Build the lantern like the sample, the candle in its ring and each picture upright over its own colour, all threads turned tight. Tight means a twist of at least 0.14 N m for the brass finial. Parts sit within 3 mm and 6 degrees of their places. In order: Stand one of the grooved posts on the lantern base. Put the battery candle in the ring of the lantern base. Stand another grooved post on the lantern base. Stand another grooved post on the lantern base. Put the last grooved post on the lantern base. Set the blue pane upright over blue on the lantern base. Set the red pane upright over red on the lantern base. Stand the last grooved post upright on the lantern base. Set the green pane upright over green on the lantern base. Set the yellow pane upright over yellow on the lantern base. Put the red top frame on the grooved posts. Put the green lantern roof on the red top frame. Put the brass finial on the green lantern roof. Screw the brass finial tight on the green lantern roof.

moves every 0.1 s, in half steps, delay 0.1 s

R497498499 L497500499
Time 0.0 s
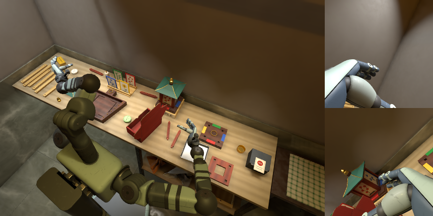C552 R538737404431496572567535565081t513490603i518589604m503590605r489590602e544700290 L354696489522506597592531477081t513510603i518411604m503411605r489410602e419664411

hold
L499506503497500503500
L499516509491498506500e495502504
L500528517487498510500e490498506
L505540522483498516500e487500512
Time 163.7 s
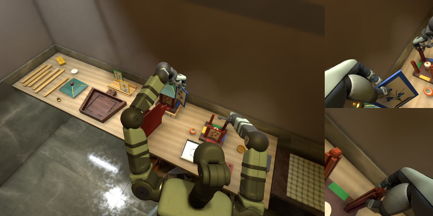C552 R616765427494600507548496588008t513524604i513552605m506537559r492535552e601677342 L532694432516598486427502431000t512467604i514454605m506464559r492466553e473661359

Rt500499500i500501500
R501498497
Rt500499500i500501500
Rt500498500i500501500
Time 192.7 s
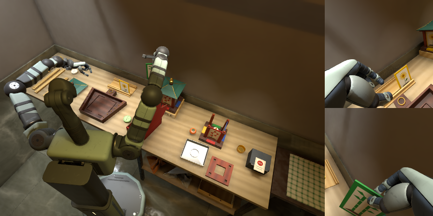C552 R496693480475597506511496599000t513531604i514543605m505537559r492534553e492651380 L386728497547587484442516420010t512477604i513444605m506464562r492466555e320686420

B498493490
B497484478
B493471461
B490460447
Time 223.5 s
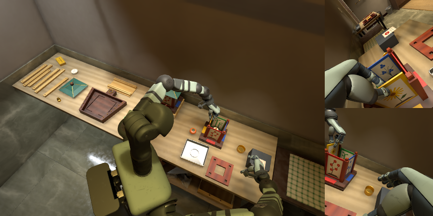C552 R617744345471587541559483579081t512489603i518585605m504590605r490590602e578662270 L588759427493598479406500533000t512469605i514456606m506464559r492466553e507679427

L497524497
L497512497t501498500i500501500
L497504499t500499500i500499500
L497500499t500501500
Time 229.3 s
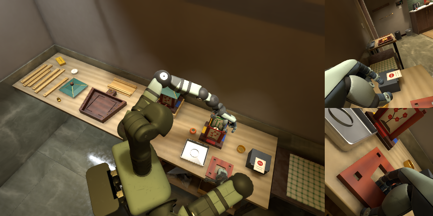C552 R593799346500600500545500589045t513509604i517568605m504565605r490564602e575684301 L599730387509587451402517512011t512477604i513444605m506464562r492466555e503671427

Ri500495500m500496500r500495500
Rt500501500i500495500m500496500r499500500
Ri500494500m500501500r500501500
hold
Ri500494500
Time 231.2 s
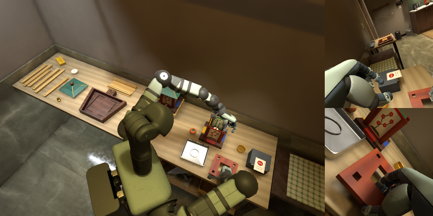C552 R596784345500600500547500588036t513512605i517561606m504561605r490561602e574671299 L599730387509587451402517512011t512477604i513444605m506464562r492466555e503671427

R549408493500510500500
R549410493500510500500
R549412493500510500500
R550422495500510500500
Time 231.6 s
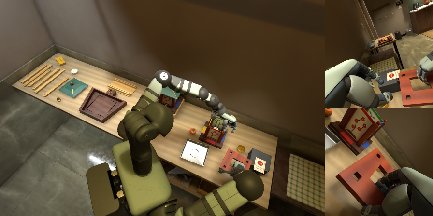C552 R608764344500600500554500584036t513512605i517561606m504561605r490561602e570657294 L599730387509587451402517512011t512477604i513444605m506464562r492466555e503671427

R555434493500512500500
R570448491502516499500
R582460491502518499500
R589478490500518500500
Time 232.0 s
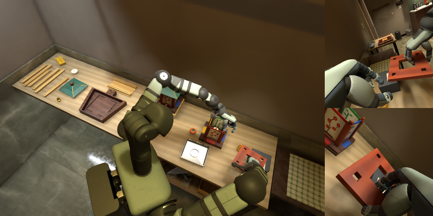C552 R623749343500600500563500577036t513512605i517561606m504561605r490561602e569653290 L598729387509587451402517512011t512477604i513444605m506464562r492466555e503671427

R586492489500518500500
R563498492502514499500
R538498493501508497500
R516496496
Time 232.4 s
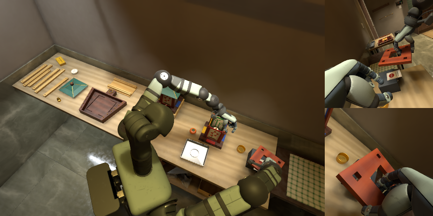C552 R640747342499600500572501569036t513512605i517561606m504561605r490561602e573660290 L599730387509587451402517512011t512477604i513444605m506464562r492466555e503671427

hold
hold
hold
hold
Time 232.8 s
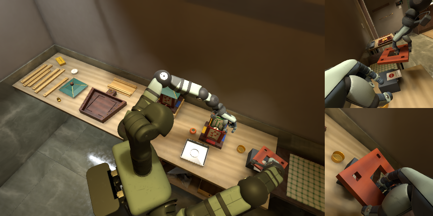C552 R641747341500600500572500569036t513512605i517561606m504561605r490561602e573660290 L599729387509587451402517512011t512477604i513444605m506464562r492466555e503670427

Rt500529492
hold
R495498498
hold
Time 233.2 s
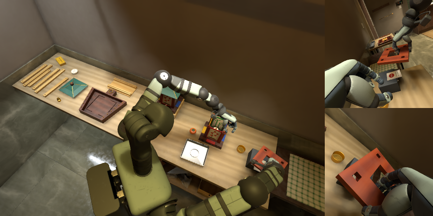C552 R641747341500600500572500569036t512512604i517561606m504561605r490562602e573660290 L599730387509587451402517512011t512477604i513444605m506464562r492466555e503671427

hold
R497498499
hold
B499502504
B495509516
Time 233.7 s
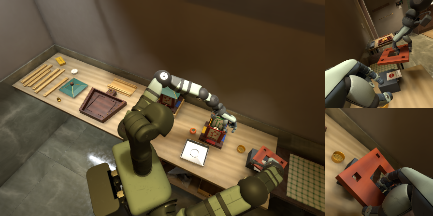C552 R641747342500600500572500569036t512512604i517561606m504561605r490562602e573660290 L599730387509587451402517512011t512477604i513444605m506464562r492466555e503671427

B489517533
B484525549
B481530559
B479533564
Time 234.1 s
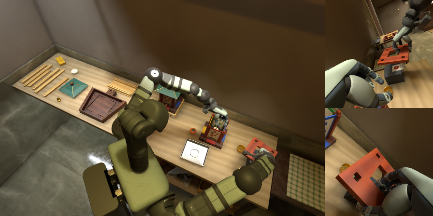C552 R632748360499600500566500575036t512512604i517561606m504561605r490562602e567660304 L586730402513587453401517503011t512477604i513444605m506464562r492466555e485670434

Rt502530492 B479532564
B481529558
B484524548
B489516533
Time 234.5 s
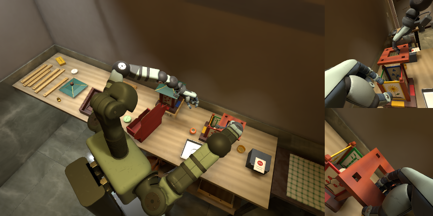C552 R599747404500600500548500588036t512512604i517561606m504561605r490562602e549660336 L545730435524587456403518482011t512477604i513444605m506464562r492466555e440670443

B495508516
hold
hold
hold
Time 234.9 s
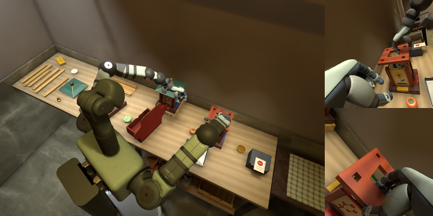C552 R592747411500600500544500590036t512512604i517561606m504561605r490562602e547661339 L537729439526587458404517478011t512477604i513444605m506464562r492466555e434671444

hold
hold
hold
hold
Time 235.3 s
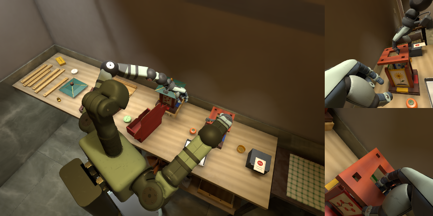C552 R593747411500600500544500590036t512512604i517561606m504561605r490562602e547660339 L538730439525587457404517478011t512477604i513444605m506464562r492466555e434670444

hold
hold
R504522494503500501500
R503540492505500502500
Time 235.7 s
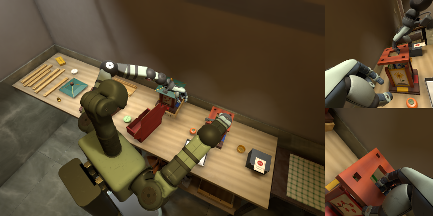C552 R593747411500600500544500590036t512512604i517561606m504561605r490562602e547660339 L538730439525587457404517478011t512477604i513444605m506464562r492466555e434671444

R503530492505500502500
Rt503530492
hold
hold
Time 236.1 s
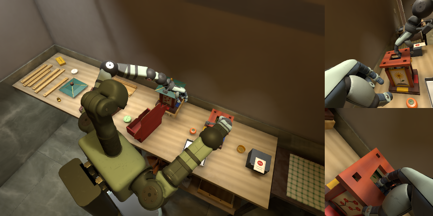C552 R594754410498600502544499590036t512512604i517561606m504561605r490562602e549665339 L538730439525587458404517478011t512477604i513444605m506464562r492466555e434671444

hold
hold
R496502501499500498500
R494506502499498498500
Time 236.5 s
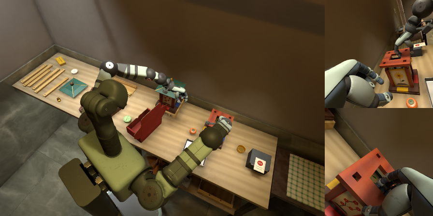C552 R594753410498600502544499590036t512512605i517561606m504561605r490562602e549665339 L538730439525587458404517478011t512477604i513444605m506464562r492466555e434671444

R496502501499498498500
R497498499
hold
hold
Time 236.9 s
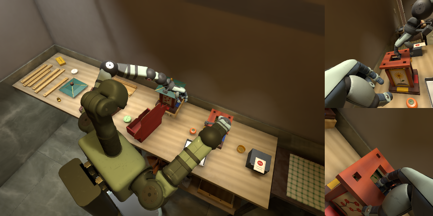C552 R593755411499600501543499590036t512512605i517561606m504561605r490562602e549665340 L538730439525587457404517478011t512477604i513444605m506464562r492466555e434671444

hold
hold
R501500497501500502500
R500504496
R500508496
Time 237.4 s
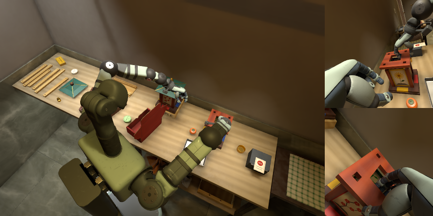C552 R594755411498600501543499590036t512512605i517561606m504561605r490562602e549666340 L538730439525587458404517478011t512477604i513444605m506464562r492466555e434671444

R500510496
R499510496
R499510496
R499510498
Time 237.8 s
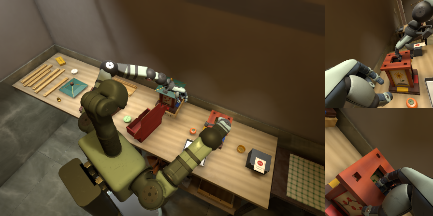C552 R594758411498600501543500590036t512512605i517561606m504561605r490562602e550667340 L538730439525587458404517478011t512477604i513444605m506464562r492466555e434671444

R499512498
hold
hold
hold
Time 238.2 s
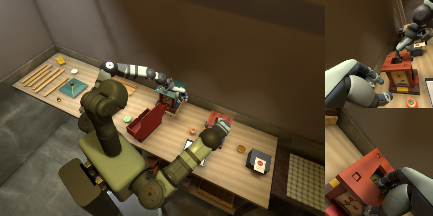C552 R594760411499600501543499590036t512512605i517561606m504561605r490561602e550669341 L538730439525587458404517478011t512477604i513444605m506464562r492466555e434670444

R499500496t502523495i500485496m500494498r500498500
Rt500508499i500495499m500498499r500499500
Rt500499500i500501500m500501500r500501500
hold
Ri500501500m500501500r500501500
Rt500500499i500501500m500501500r500502500
Rt500498500i500503500m500503500r500503500
Rt500495500i500509500m500506500r500507500
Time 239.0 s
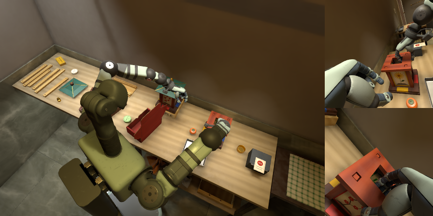C552 R594760411499600501543499590042t512509604i517563606m503564605r490564602e550669341 L538730439525587458404517478011t512477604i513444605m506464562r492466555e434671444

Rt500493500i500510499m500509500r500510500
Rt500496500m500508500
Rt500499500i500504500
hold
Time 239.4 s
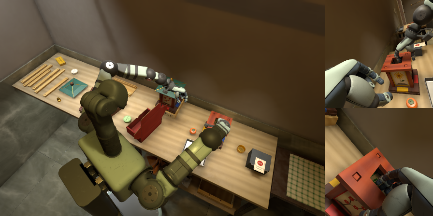C552 R594760411499600501543499590056t512504604i517573605m503572605r489573602e550669341 L538730439525587458404517478011t512477604i513444605m506464562r492466555e434671444

R499496498
R499488498
R497476497
R495458498501500502500
R492442497501498504500
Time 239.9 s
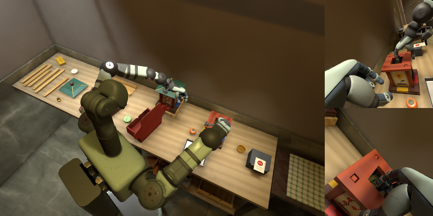C552 R594758411499600502543499590056t512505604i517574606m503573605r489574602e550668340 L538730439525587458404517478011t512477604i513444605m506464562r492466555e434671444

R476436494508494510500
R460436492513492516500
R449438492517490521500
R443442493520488524500
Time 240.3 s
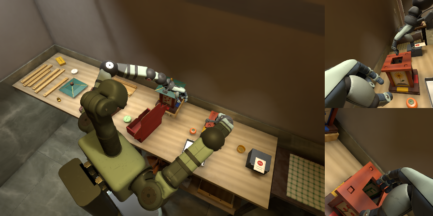C552 R589744410491599507540497591056t512505604i517574606m503573605r489574602e549658335 L538730439525587457404517478011t512477604i513444605m506464562r492466555e434671444

R441442492520488524500
R441442492520488524500
R443446493520488524500
R448452493519488520500
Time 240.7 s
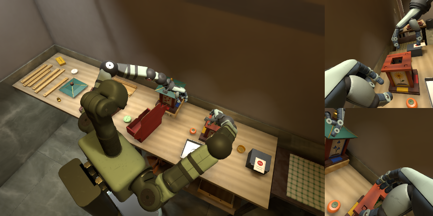C552 R575732410472594520533489594056t512505604i517574606m503573605r489574602e551652324 L538730439525587458404517478011t512477604i513444605m506464562r492466555e434671444

R463464493513492516500
R477476496508494510500
R488490498504498505500
hold
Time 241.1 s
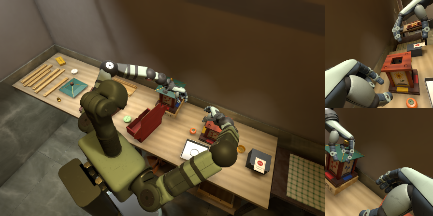C552 R567723409460587528529483594056t512505604i517574606m503573605r489574602e553650317 L538729439525587458404517478011t512477604i513444605m506464562r492466555e434671444

hold
hold
B500502502
B498510507
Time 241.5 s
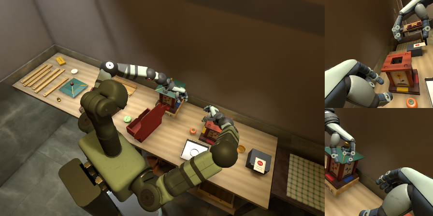C552 R566723409459587528529483594056t512505604i517574606m503573605r489574602e553651317 L538730439525587458404517478011t512477604i513444605m506464562r492466555e434671444

B496520513
B494530520
B492539527
B491547532
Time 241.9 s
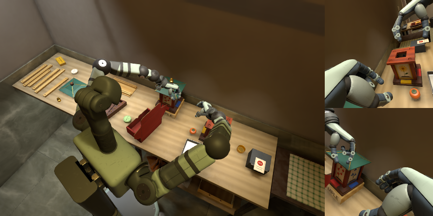C552 R554723420457586527525483595056t512505604i517574606m503573605r489574602e547650326 L524730449527587459405517473011t512477604i513444605m506464562r492466555e423671448

B490552536
B488556539
B487558540
B488558540
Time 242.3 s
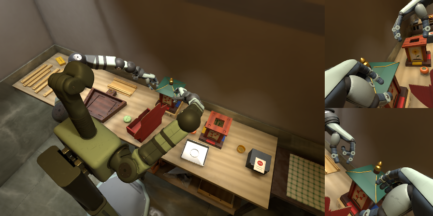C552 R522723447455587521513483598056t512505604i517574606m503573605r489574602e527650350 L488730471532587462409517462011t512477604i513444605m506464562r492466555e390670458

B488557539
B489554537
B490548534
B492541529
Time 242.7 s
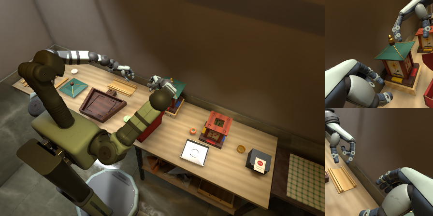C552 R480723471453587515500483599056t512505604i517574606m503573605r489574602e495650378 L444730491537587467415517451011t512477604i513444605m506464562r492466555e345671465

B493533523
B495524516
B497514510
B500506505
